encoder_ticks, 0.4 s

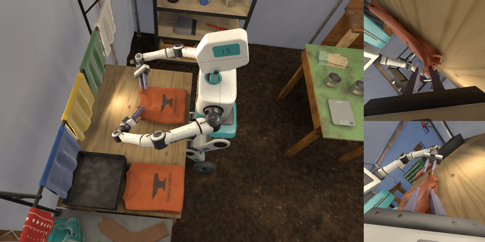R joints 56 31 -61 48 144 -92 128, 502 -96 865, -28 95 -12, 64 9 -76, 31. L joints 81 25 -119 43 5 90 114, 503 72 867, -36 -90 -22, 64 -7 -77, 31. Torso joints 288. Base. Camera 237 864 2304, -1 -46 -89, -99 -8 6
2690,2400,1355,2589,3692,996,3503,31,2973,2336,698,2542,2102,3069,3342,31,288,0,0,2048

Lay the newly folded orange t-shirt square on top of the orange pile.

2704,2374,1368,2525,3683,1003,3485,31,2961,2320,710,2484,2111,3060,3354,31,288,0,0,2048
